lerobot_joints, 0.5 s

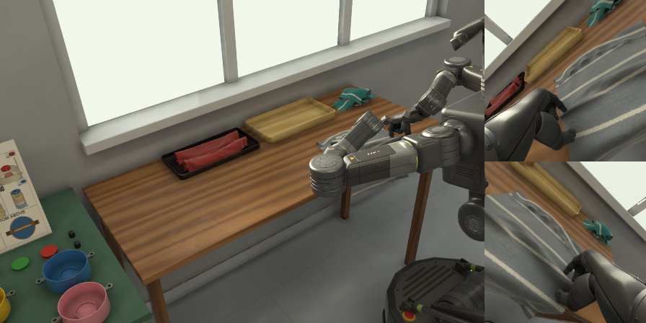R joints 98 20 -92 134 51 -106 112, 389 -21 15, 1 0 -100, 100 -5 1, 19, tips 15 24 124, 15 73 125, 6 43 73, -10 41 65, -21 39 58. L joints 87 71 -79 143 48 -79 73, 416 226 15, 1 0 -100, -100 4 -1, 22, tips 15 -23 124, 15 -76 126, 6 -43 72, -10 -41 65, -21 -39 58. Torso joints 147. Base. Camera -542 1259 937, 71 -44 -55, -56 -82 -6
{"right_j1.pos": 98.5, "right_j2.pos": 20.0, "right_j3.pos": -91.7, "right_j4.pos": 134.0, "right_j5.pos": 50.5, "right_j6.pos": -106.3, "right_j7.pos": 111.6, "right_grip.pos": 20, "right_thumb_x.pos": 15.3, "right_thumb_y.pos": 24.2, "right_thumb_z.pos": 123.5, "right_index_x.pos": 14.9, "right_index_y.pos": 72.8, "right_index_z.pos": 125.2, "right_middle_x.pos": 6.2, "right_middle_y.pos": 43.4, "right_middle_z.pos": 72.8, "right_ring_x.pos": -9.8, "right_ring_y.pos": 40.6, "right_ring_z.pos": 64.6, "right_little_x.pos": -21.1, "right_little_y.pos": 38.9, "right_little_z.pos": 58.4, "left_j1.pos": 87.3, "left_j2.pos": 70.5, "left_j3.pos": -79.1, "left_j4.pos": 143.1, "left_j5.pos": 48.5, "left_j6.pos": -79.4, "left_j7.pos": 72.6, "left_grip.pos": 22, "left_thumb_x.pos": 15.3, "left_thumb_y.pos": -23.1, "left_thumb_z.pos": 123.9, "left_index_x.pos": 15.2, "left_index_y.pos": -75.7, "left_index_z.pos": 125.6, "left_middle_x.pos": 6.5, "left_middle_y.pos": -43.4, "left_middle_z.pos": 72.3, "left_ring_x.pos": -9.9, "left_ring_y.pos": -40.8, "left_ring_z.pos": 64.6, "left_little_x.pos": -21.0, "left_little_y.pos": -39.1, "left_little_z.pos": 58.1, "t1.pos": 146.7, "forward.pos": 0.0, "left.pos": 0.0, "turn_left.pos": 0.0}

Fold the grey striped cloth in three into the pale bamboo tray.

{"right_j1.pos": 98.4, "right_j2.pos": 19.8, "right_j3.pos": -91.7, "right_j4.pos": 134.1, "right_j5.pos": 50.6, "right_j6.pos": -106.5, "right_j7.pos": 111.8, "right_grip.pos": 21, "right_thumb_x.pos": 15.2, "right_thumb_y.pos": 22.6, "right_thumb_z.pos": 123.9, "right_index_x.pos": 14.6, "right_index_y.pos": 72.4, "right_index_z.pos": 125.1, "right_middle_x.pos": 6.1, "right_middle_y.pos": 43.7, "right_middle_z.pos": 72.3, "right_ring_x.pos": -9.8, "right_ring_y.pos": 40.7, "right_ring_z.pos": 64.7, "right_little_x.pos": -20.7, "right_little_y.pos": 38.9, "right_little_z.pos": 58.4, "left_j1.pos": 87.2, "left_j2.pos": 70.5, "left_j3.pos": -79.2, "left_j4.pos": 143.2, "left_j5.pos": 48.7, "left_j6.pos": -79.5, "left_j7.pos": 72.6, "left_grip.pos": 22, "left_thumb_x.pos": 15.5, "left_thumb_y.pos": -22.7, "left_thumb_z.pos": 123.9, "left_index_x.pos": 15.7, "left_index_y.pos": -74.1, "left_index_z.pos": 125.7, "left_middle_x.pos": 6.5, "left_middle_y.pos": -43.5, "left_middle_z.pos": 71.9, "left_ring_x.pos": -10.0, "left_ring_y.pos": -40.8, "left_ring_z.pos": 64.8, "left_little_x.pos": -21.4, "left_little_y.pos": -39.0, "left_little_z.pos": 57.4, "t1.pos": 146.5, "forward.pos": 0.0, "left.pos": 0.1, "turn_left.pos": 0.0}
